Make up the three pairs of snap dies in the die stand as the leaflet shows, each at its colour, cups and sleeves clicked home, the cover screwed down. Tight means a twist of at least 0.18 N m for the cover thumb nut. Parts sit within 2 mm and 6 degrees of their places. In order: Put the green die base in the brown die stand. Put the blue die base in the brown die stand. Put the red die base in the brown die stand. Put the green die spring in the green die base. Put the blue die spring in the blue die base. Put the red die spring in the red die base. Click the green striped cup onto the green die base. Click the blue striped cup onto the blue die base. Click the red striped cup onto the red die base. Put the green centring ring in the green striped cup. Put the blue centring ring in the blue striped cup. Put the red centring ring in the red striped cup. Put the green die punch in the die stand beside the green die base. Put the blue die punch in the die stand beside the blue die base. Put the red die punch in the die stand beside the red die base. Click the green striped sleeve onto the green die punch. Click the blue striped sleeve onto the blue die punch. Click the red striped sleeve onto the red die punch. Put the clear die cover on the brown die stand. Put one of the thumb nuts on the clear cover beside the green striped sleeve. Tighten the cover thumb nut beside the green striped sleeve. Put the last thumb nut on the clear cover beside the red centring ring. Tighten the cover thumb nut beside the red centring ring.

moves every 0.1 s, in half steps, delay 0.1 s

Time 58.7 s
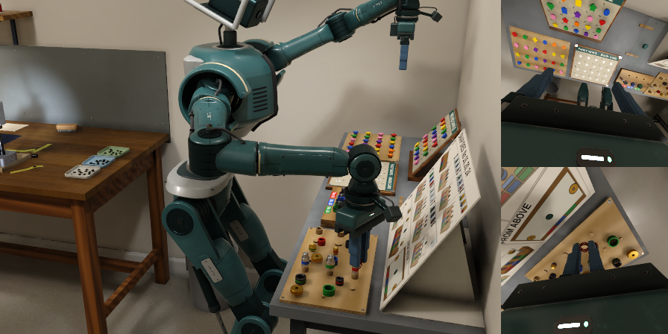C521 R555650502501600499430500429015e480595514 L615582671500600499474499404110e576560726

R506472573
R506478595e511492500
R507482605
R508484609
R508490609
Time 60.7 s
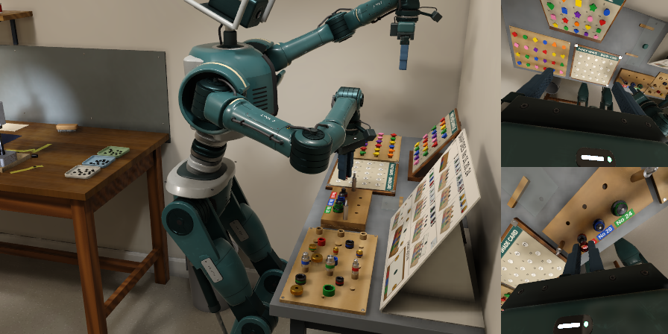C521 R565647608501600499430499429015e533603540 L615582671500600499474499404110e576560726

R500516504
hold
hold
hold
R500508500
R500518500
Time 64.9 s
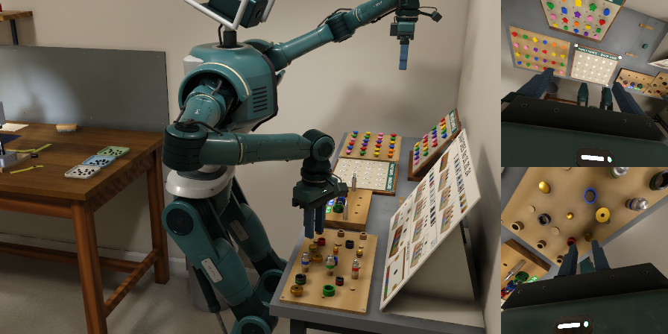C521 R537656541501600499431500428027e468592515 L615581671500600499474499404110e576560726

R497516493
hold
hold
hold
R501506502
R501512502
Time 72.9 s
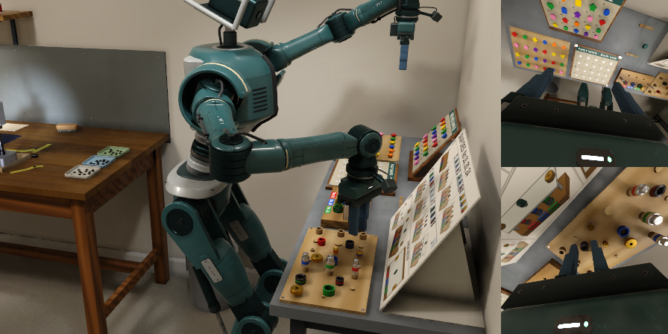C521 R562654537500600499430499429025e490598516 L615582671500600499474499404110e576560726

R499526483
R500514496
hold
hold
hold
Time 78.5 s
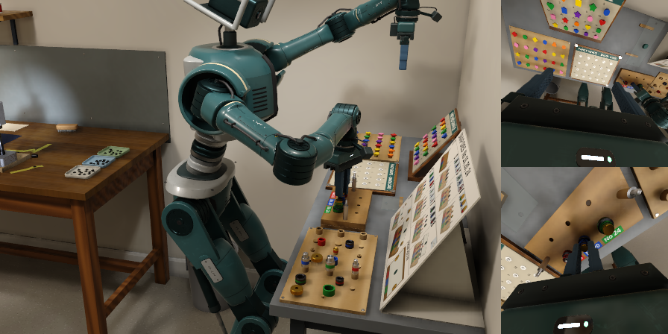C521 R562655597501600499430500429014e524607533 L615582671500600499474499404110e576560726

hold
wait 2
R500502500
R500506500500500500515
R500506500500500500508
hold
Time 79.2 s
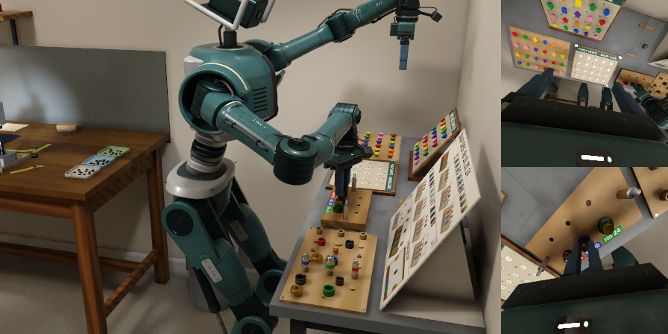C521 R562655597501600499430500429014e524607533 L615581671500600499474499404110e576560726

hold
hold
hold
R499478498
R498458490
R494452464
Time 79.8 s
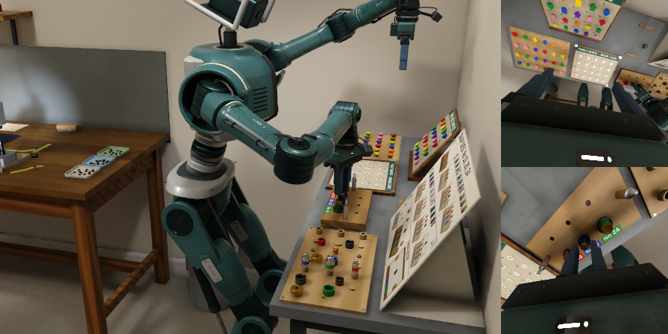C521 R562652597501600499430500429022e524606533 L615582671500600499474499404110e576560726

R489456435
R483470412
R482484397
R482496393
R481504391
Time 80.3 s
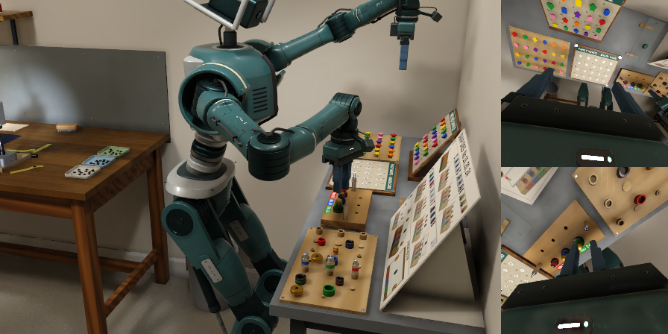C521 R558643576501600499430500429022e510600522 L615582671500600499474499404110e576560726

R482512393
R480520394
R481528395
R483536401
R486544417
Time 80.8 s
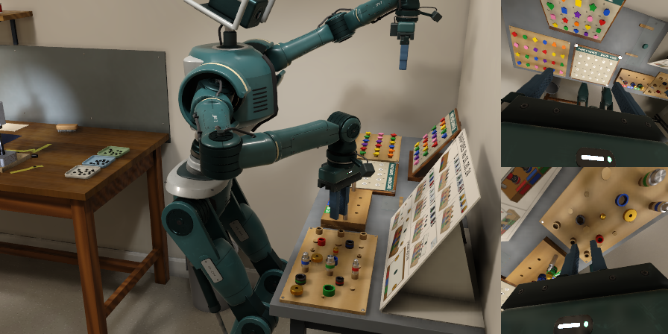C521 R552649547500600499430500429022e486596515 L615582671500600499474499404110e576560726

R488546438
R494542466
R498532486
R498518496499500498500
hold
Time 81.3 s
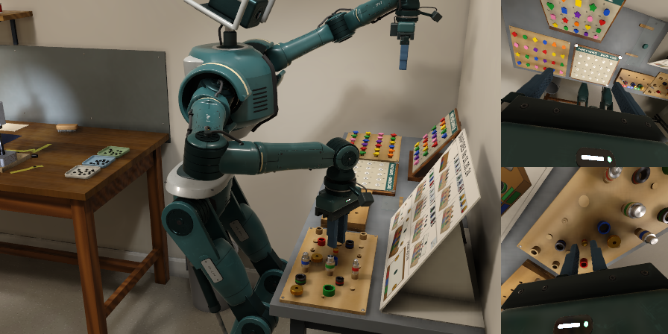C521 R549659536500600499430499428022e478596514 L615582671500600499474499404110e576560726

hold
hold
R503504501
R501510502
R500512500
R500510500
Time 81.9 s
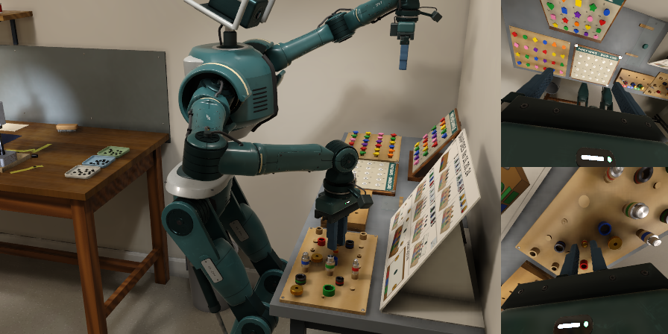C521 R549660536501600499430500428022e477596514 L615582671500600499474499404110e576560726

R500508500
R500506500
hold
hold
R500500500500500500493
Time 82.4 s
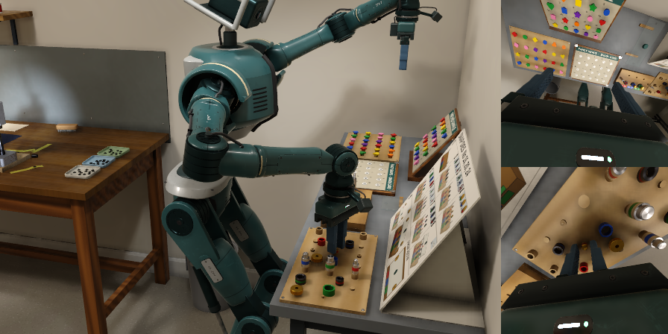C521 R549662536501600499430500428022e478597514 L615582671500600499474499404110e576560726

hold
R500500500500500500493
R500500500500500500494
hold
R500500500500500500496
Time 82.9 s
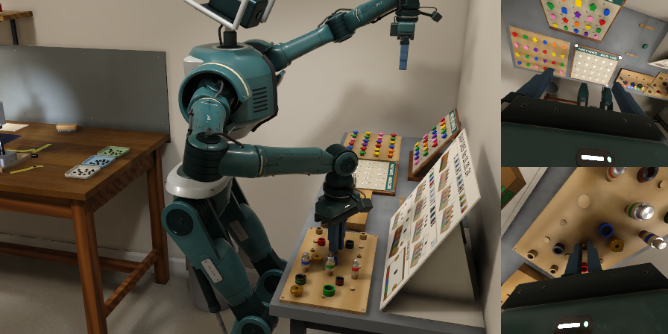C521 R549662536501600499430500428011e478597514 L615582671500600499474499404110e576560726

hold
R500500500500500500496
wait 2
R499478503
R502454510
R508436536
R513432564e538490502
R517440584
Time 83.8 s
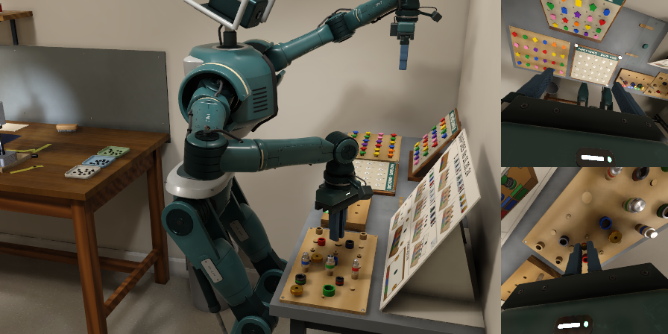C521 R550654539501600499430500429011e479596514 L615581671500600499474499404110e576560726

R517454595501500502500
R518466603
R522474606
R522480608
R520488606
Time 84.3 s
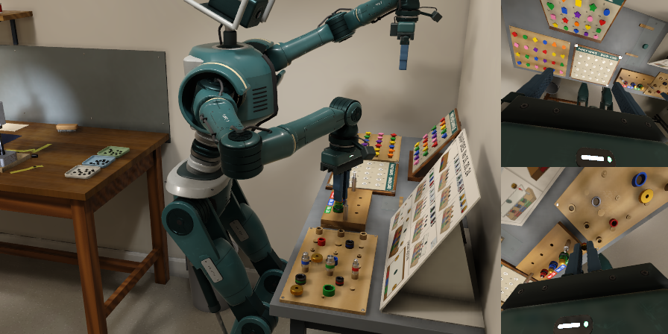C521 R555642562501600499430500429010e498597517 L615582671500600499474499404110e576560726

R520494606
R521500608500500500500e592506555
R522508608
R521516604
R516528586
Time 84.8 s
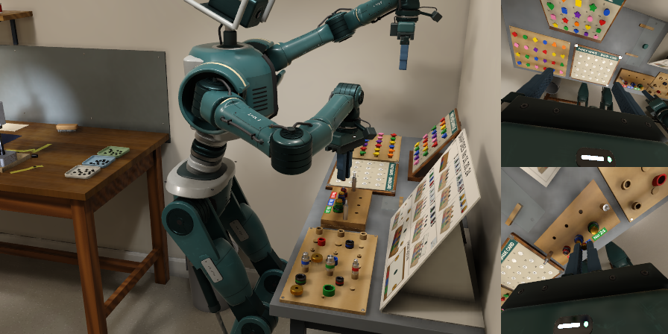C521 R562640591500600499430499429010e524600531 L615581671500600499474499404110e576560726

R512536566
R508536540
R504532516
R502518504
hold
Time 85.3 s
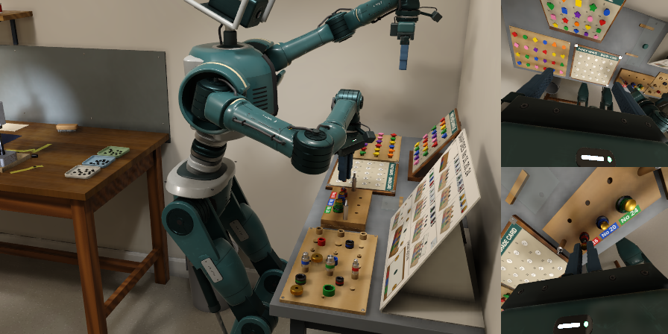C521 R566649609501600499430500429010e534605542 L615582671500600499474499404110e576560726

hold
R500508500
R497514499
R499514498
R500510500
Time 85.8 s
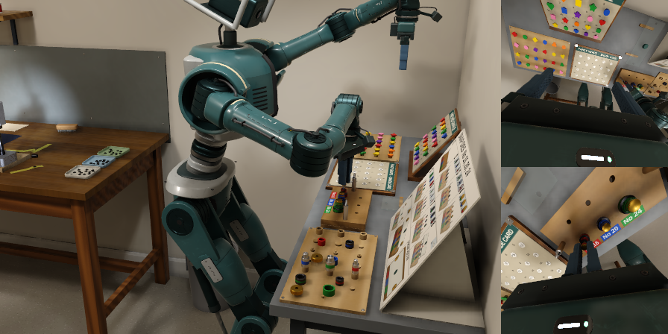C521 R565651609501600499430500429010e534606542 L615582671500600499474499404110e576560726

R501508502
R501508502
R500510500
R500514500
R500512500
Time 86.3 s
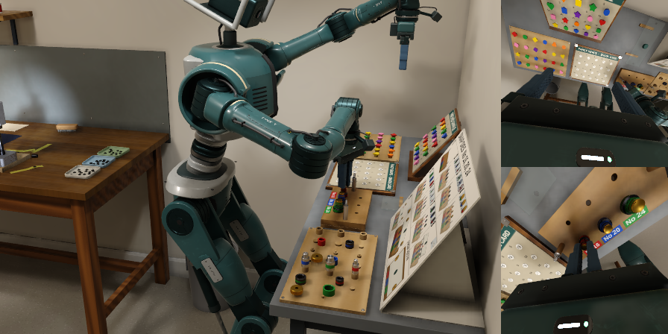C521 R566654609501600499430500429010e533607542 L615581671500600499474499404110e576560726

R500508500
R500502500
R500496500
R500494500
hold
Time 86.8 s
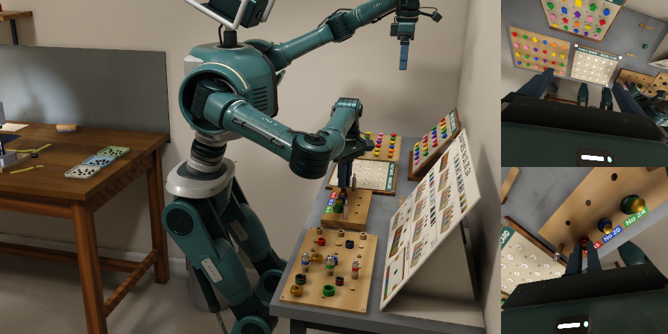C521 R566654609501600499430500429010e533607542 L615582671500600499474499404110e576560726

hold
hold
R502502499
R502506499500500500514
R500506500500500500508
hold
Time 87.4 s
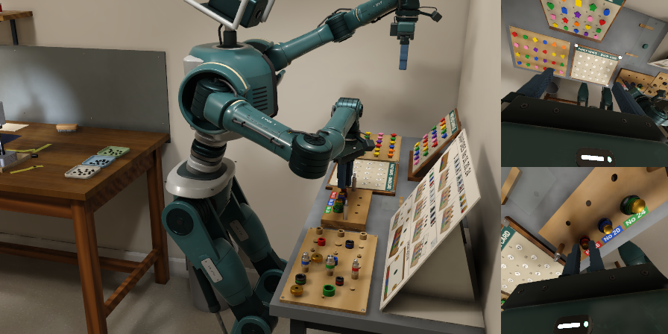C521 R566654609501600499430500429021e533607542 L615581671500600499474499404110e576560726

hold
hold
hold
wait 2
R500482496
R499464487500500500515
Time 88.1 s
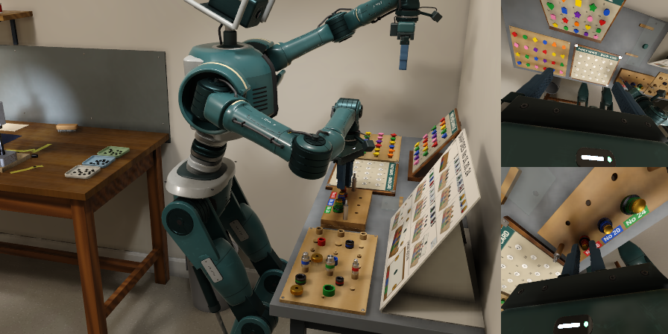C521 R566654609501600499430500429018e533607542 L615582671500600499474499404110e576560726

R493458462
R485462433
R481468413
R479476403
R481484400
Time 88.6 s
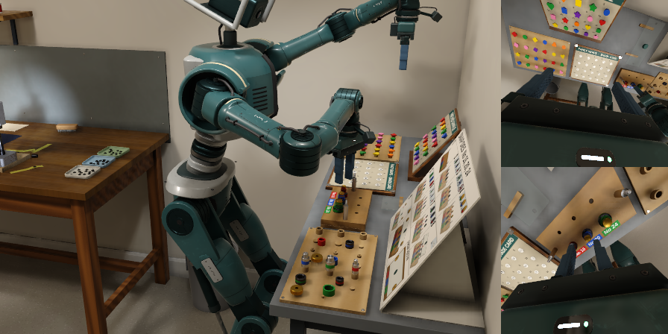C521 R563644596501600499430500429033e525601532 L615582671500600499474499404110e576560726

R480488398
R480492398
R480494398
R480496398
R479500396
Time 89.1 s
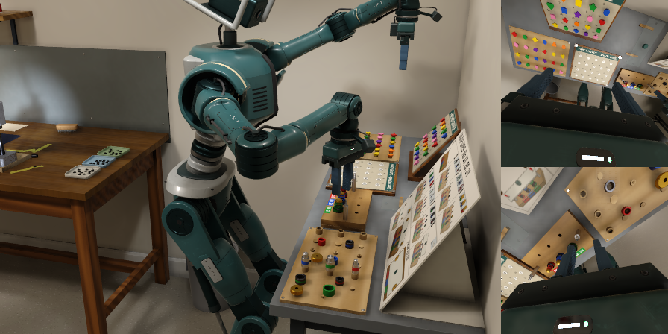C521 R556641568501600499430500429033e501597518 L615582671500600499474499404110e576560726

R480502398
R480504398500500500500
R482506397
R482508397
R480510398
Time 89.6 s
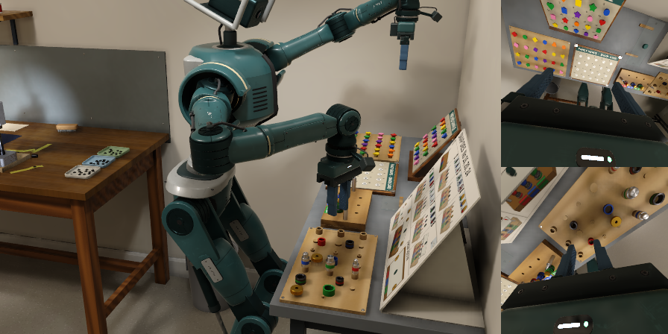C521 R550642540500600500430500428033e480593514 L615582671500600499474499404110e576560726

R480512398
R478518399
R481524400499500498500
R481530402
R482536408
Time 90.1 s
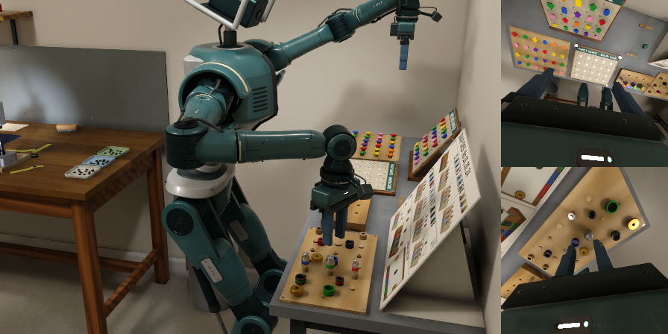C521 R544646513500600500430500428033e468590514 L615582671500600499474499404110e576560726

R486544428
R490548448
R495542472
R498530490
R499516498
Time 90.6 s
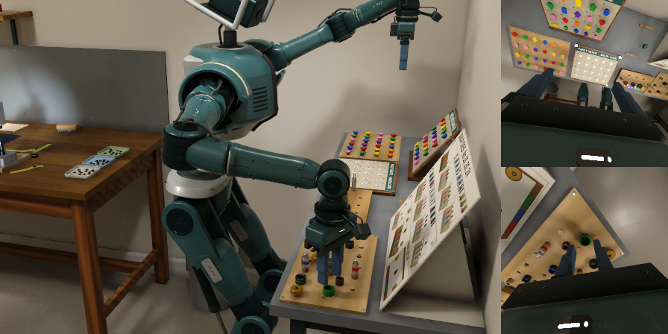C521 R540657496500600500430500428033e467591515 L615582671500600499474499404110e576560726

hold
hold
hold
R500506500
R500514500
R500518500
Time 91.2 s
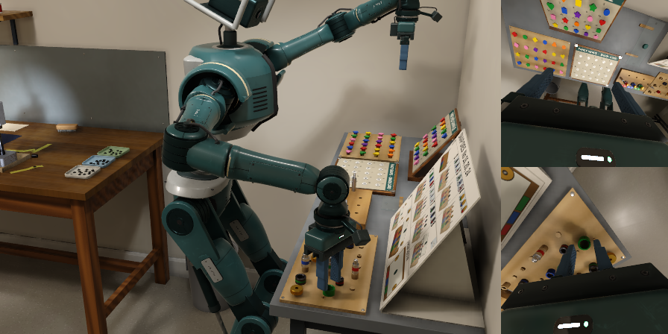C521 R540660495501600500430500428033e467592515 L615582671500600499474499404110e576560726

R500516500
R500510500
R500506500
hold
hold
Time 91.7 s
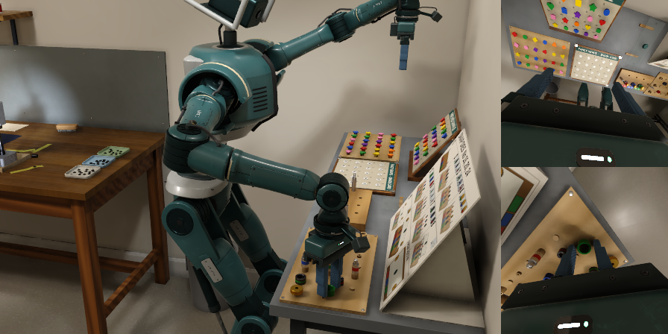C521 R540663495501600500430500428033e468592515 L615582671500600499474499404110e576560726

R500500500498500501493
hold
R500500500500500500493
R500500500500500500493
hold
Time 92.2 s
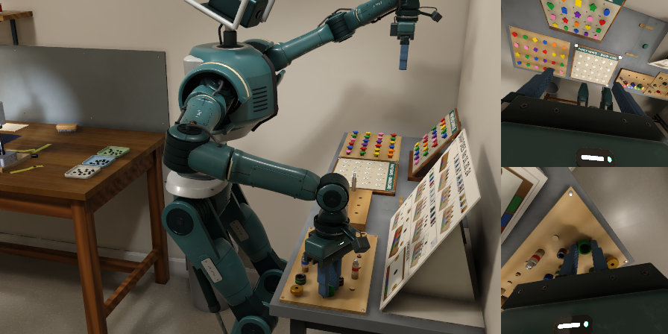C521 R540664495500600499430499428024e468593515 L615582671500600499474499404110e576560726

R500500500500500500493
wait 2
R500478500
R502454504
R504436520
R508430540
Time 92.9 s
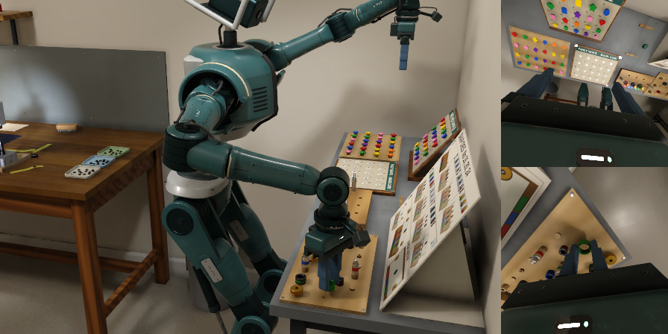C521 R540659496500600499430499428024e467592515 L615582671500600499474499404110e576560726

R511436565
R515448585
R518460596
R518470601
R519478605e533502497
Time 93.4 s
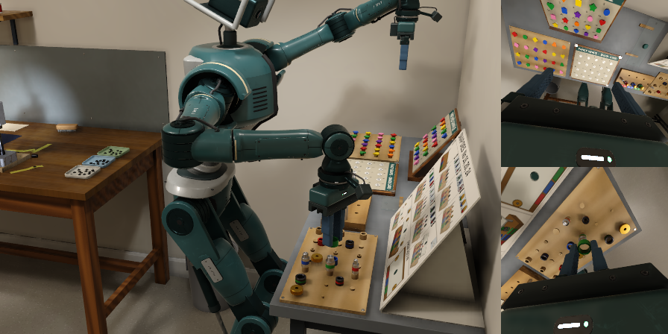C521 R543643514501600498430499429024e468590514 L615582671500600499474499404110e576560726

R519482605503500501500e542504498
R519486605e549508499
R520492606e559510502
R519494605e568514507
R519498605e574516511
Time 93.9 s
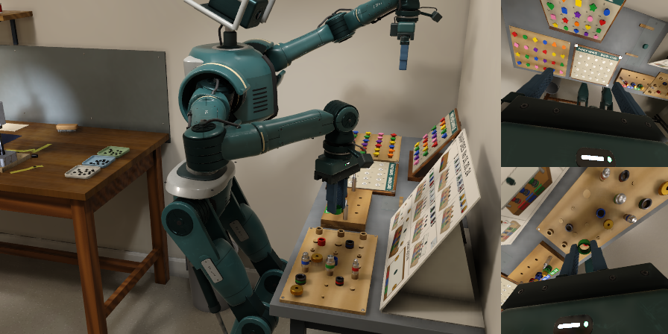C521 R549639542501600499430499429023e480592514 L615582671500600499474499404110e576561726

R519504605e580514517
R519508605
R518512603
R517518599500500500500
R515528585
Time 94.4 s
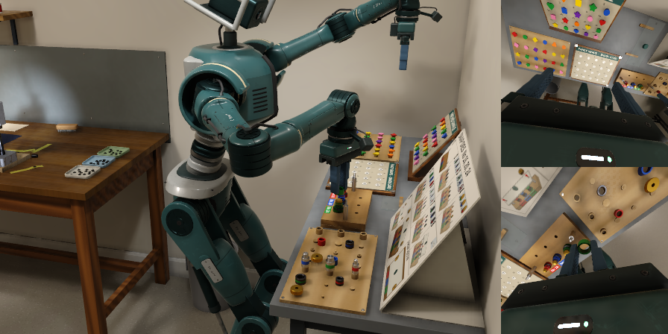C521 R555639568501600499430500429023e502596519 L615582671500600499474499404110e576560726

R511534565
R506534536
R502528514
R502516504
hold
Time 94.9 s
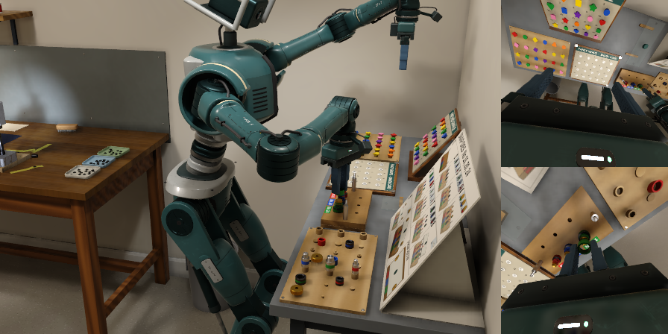C521 R558648585501600499430500429023e514602525 L615582671500600499474499404110e576560726

hold
hold
R500508500
R500514500
R500514500
R500508500
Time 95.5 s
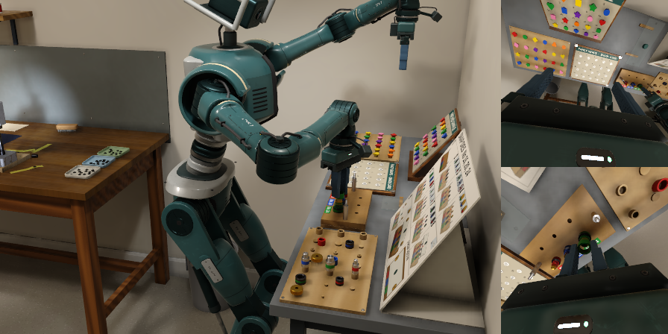C521 R559650585501600499430500429023e514603525 L615582671500600499474499404110e576560726

R500508500
R500508500
R500508500
R500508500
R500510500
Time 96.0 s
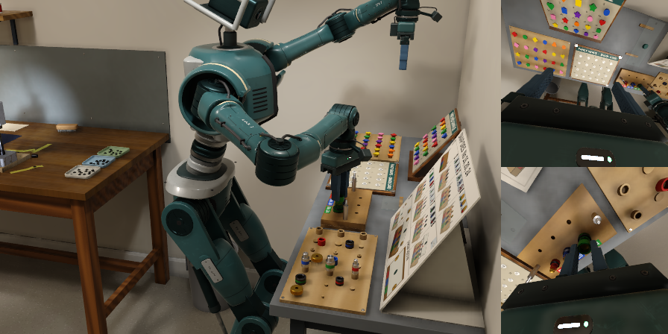C521 R559652585501600499430500429023e514604525 L615582671500600499474499404110e576560726

R500510500
hold
hold
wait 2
R499502498500500500514
R499502498500500500509
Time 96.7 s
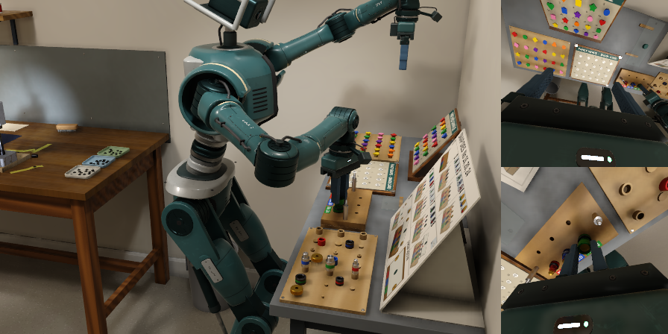C521 R559654585501600499430500429023e514605525 L615582671500600499474499404110e576560726

hold
hold
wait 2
R500476500
R500454496
R496444474
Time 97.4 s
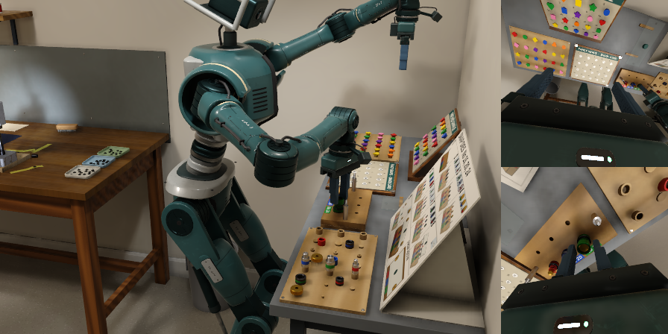C521 R558654585501600499430500429032e514604525 L615582671500600499474499404110e576560726

R491446447
R484464420
R481486402
R482504393
R481516391
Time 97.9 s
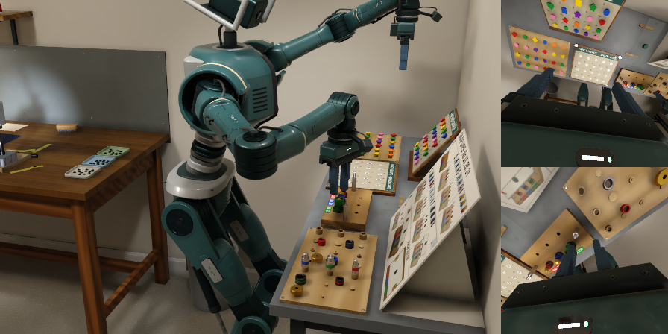C521 R555641569501600499430500429032e500597518 L615582671500600499474499404110e576560726

R482524393
R481530395
R482538397
R483542401
R485544415
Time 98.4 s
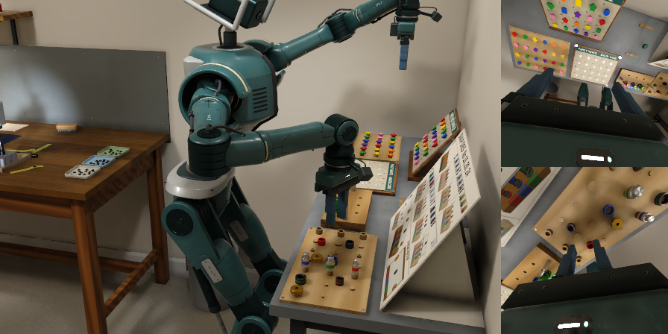C521 R550647543500600499430500429032e478594514 L615582671500600499474499404110e576560726

R488542434
R491536458
R496528480
R500516494
hold
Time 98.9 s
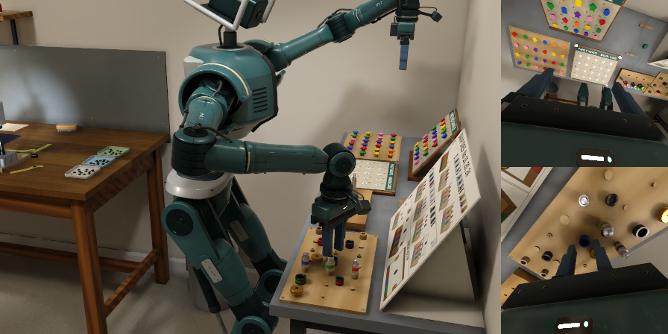C521 R546659525500600499430499428032e472594514 L615582671500600499474499404110e576560726

hold
R501508502
R501514502
R500516500
R500514500
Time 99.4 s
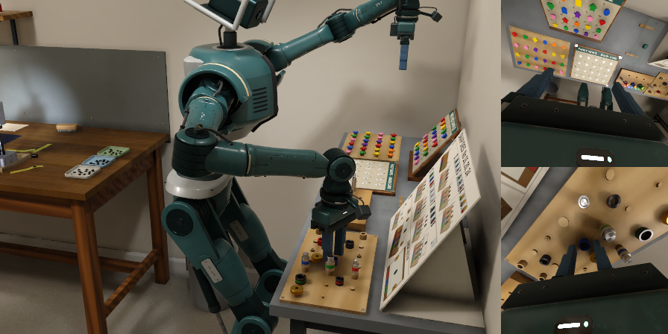C521 R546661525500600499430499428032e472594514 L615582671500600499474499404110e576560726

R500512500
hold
R500502500
R500500500500500500493
hold
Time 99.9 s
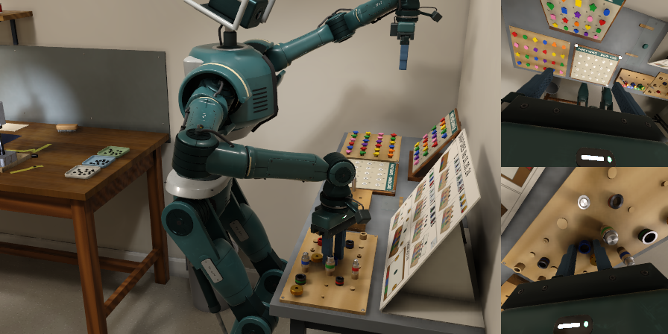C521 R546663525500600499430499428032e473595514 L615582671500600499474499404110e576560726

R500500500500500500493
R500500500500500500493
R500500500500500500493
hold
hold
R500500500500500500493
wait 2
R500478500
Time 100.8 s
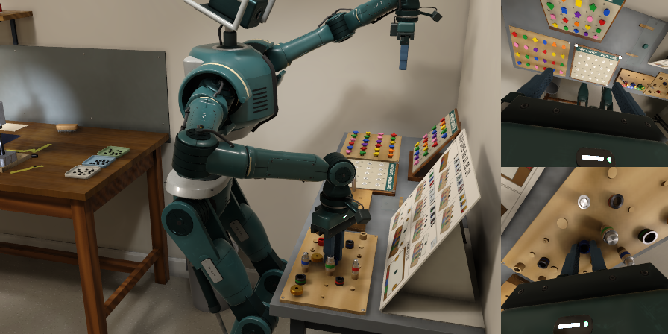C521 R546663525500600499430499428020e473595514 L615582671500600499474499404110e576560726

R501454502
R504432520
R507426545e512484497
R514436570e532492500
R518452592
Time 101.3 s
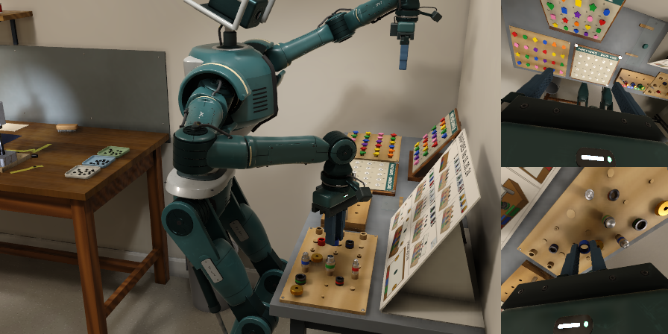C521 R547650529501600499430499429020e473592514 L615581671500600499474499404110e576560726

R520468602
R520478606
R521486608
R521492610
R521498610
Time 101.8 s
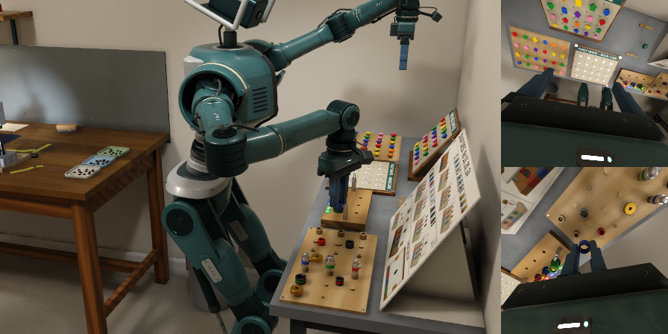C521 R553642556501600498430499429020e490595515 L615582671500600499474499404110e576560726

R521502608
R521508608
R519512605e588512550
R517518595
R514522576
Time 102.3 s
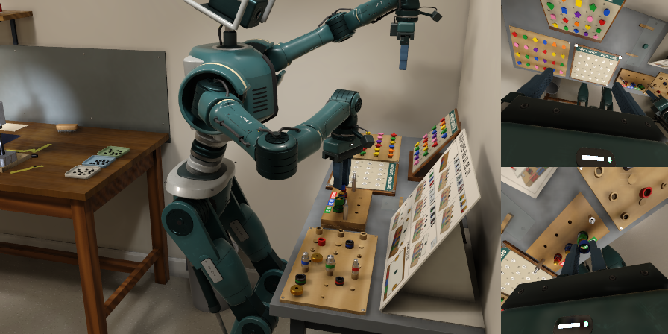C521 R559643586501600499430499429020e516600526 L615581671500600499474499404110e576560726

R509526548
R505524524
R503514507
hold
hold
